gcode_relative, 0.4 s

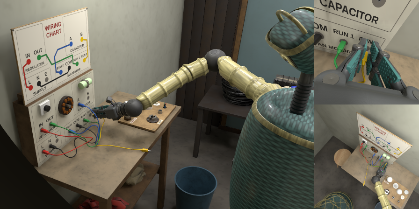R 958 -125 85, 92 10 -37, 11 -99 1, 11. Camera 15 937 907, 43 -77 -48, -86 -51 5

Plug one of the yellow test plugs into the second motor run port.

G91 G1 X6.8 Y0.4 Z-1.3 A0.0 B0.0 C0.0 S5.8
